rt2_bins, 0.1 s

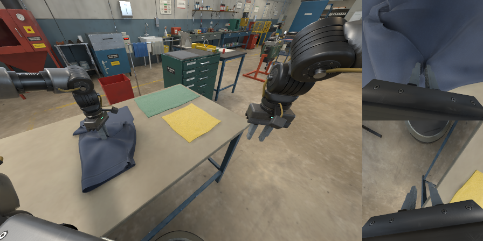R 476 -182 972, 0 0 -100, 1 100 0, 30. L 462 479 843, -10 -3 -99, -95 -28 10, 13. Base. Head 12 40. Camera 133 18 1293, 75 16 -64, 21 -98 0

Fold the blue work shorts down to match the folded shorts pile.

0 128 128 128 128 128 128 185 129 128 128 128 128 128 240 128 128 128 128 128
